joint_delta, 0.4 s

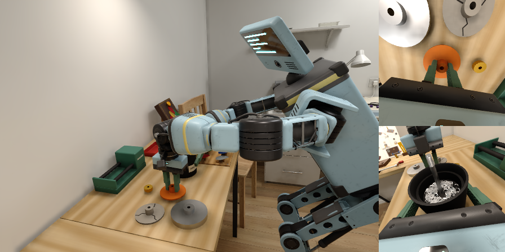R joints 108 -4 -84 63 -66 26 -44, 569 262 51, 9 93 -35, 100 -10 0, 103. L joints -37 121 65 88 100 -82 -70, 557 417 31, 0 0 -100, 99 -10 0, 25. Torso joints 293. Base. Camera 264 1026 479, 32 -89 -32, -95 -31 -6

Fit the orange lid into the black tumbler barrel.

R499499501497501501498499 L565512537479532403495475 B500500500
